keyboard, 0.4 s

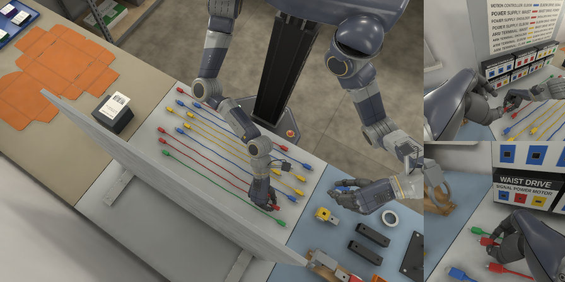R 192 1016 164, 51 80 -32, -53 1 -85, 2, tips 15 34 124, 16 58 125, 6 44 65, -10 41 57, -22 41 52. L 329 779 172, -51 79 35, 72 17 68, 12, tips 15 -28 124, 16 -65 125, 6 -44 74, -10 -40 66, -22 -39 60. Base. Camera 1056, -2 92 38, 100 3 0

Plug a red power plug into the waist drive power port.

R> a4 r29 s1 i2 e6 l8 x2 middle 0 1 -1 ring 0 1 -2 little 0 1 -1 L> x1
